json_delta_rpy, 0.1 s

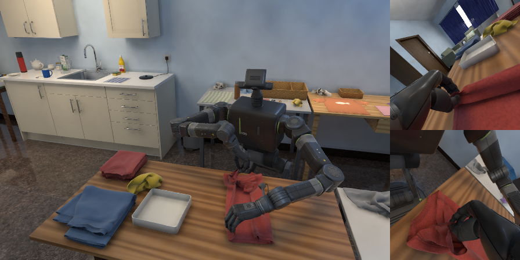R 347 57 111, 6 -13 -99, -45 88 -15, 0, tips 16 46 122, 22 58 126, 4 54 124, -12 51 121, -28 53 109. L 657 181 51, 29 -32 -90, -61 67 -43, 0, tips 15 -42 123, 20 -57 125, 4 -56 125, -13 -51 122, -27 -53 109. Base. Camera 1368 535 843, -73 -54 -42, -59 81 -2

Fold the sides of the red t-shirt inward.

{"right": {"position": {"x": -4.4, "y": 7.5, "z": -7.6}, "rotation": {"roll": -1.5, "pitch": -0.7, "yaw": 0.1}}, "left": {"position": {"x": -1.6, "y": 1.9, "z": -1.6}, "rotation": {"roll": -0.2, "pitch": -0.3, "yaw": 0.1}}}
